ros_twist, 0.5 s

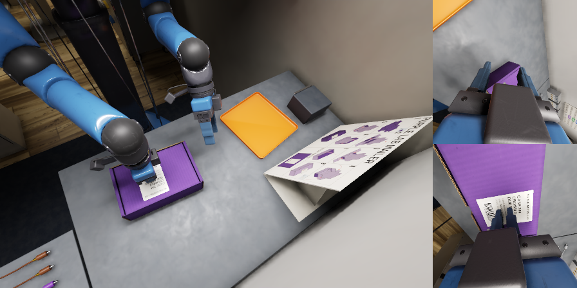R 521 -36 98, 2 0 -100, 100 -9 2, 12. L 518 174 159, 57 -6 -82, 66 -57 49, 60. Base. Camera 764 -6 678, -36 30 -88, 52 85 8

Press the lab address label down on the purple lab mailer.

right_twist: {linear: {x: -0.065, y: 0.007, z: -0.027}, angular: {x: 0.00, y: 0.00, z: 0.00}}
right_gripper: {position: 0.012}
left_twist: {linear: {x: 0.000, y: 0.000, z: 0.000}, angular: {x: 0.00, y: 0.00, z: 0.00}}
left_gripper: {position: 0.060}
cmd_vel: {linear: {x: 0.000, y: 0.000}, angular: {z: 0.000}}
